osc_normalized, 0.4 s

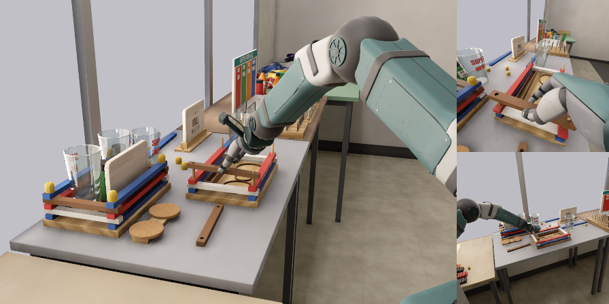R 42 -780 899, 45 -39 -80, -68 -73 -2, 7, tips 16 32 124, 15 63 126, 7 44 68. Base. Camera 502 214 1312, -41 -86 -32, -90 43 1

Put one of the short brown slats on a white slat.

[-0.002, 0.003, -0.133, 0.000, 0.000, 0.000, 0.91, -0.006, -0.019, 0.006, -0.005, 0.023, 0.007, 0.000, 0.000, 0.000, 0.000, 0.000, 0.000]
